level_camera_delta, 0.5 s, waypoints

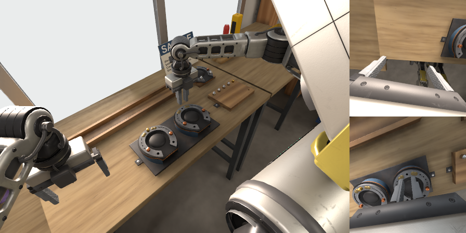R 1 480 556, 0 100 0, 81 0 58, 19. L -248 415 193, 0 100 0, 85 0 53, 110. Base. Camera 582, -4 72 70, 100 6 0

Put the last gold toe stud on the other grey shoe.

R653500628500513500500 L500500500 B500500500
